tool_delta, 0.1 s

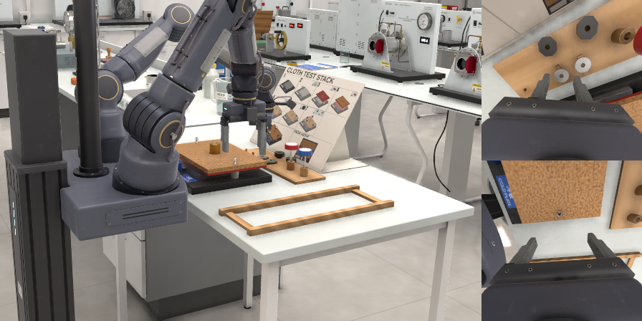R 18 466 1721, 0 100 0, 87 0 49, 100. L 81 546 1981, 0 100 0, 0 0 -100, 46. Base. Camera 593, 1 28 96, 100 -2 0

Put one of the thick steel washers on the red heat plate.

R500500500500500500500 L501499516500500500500
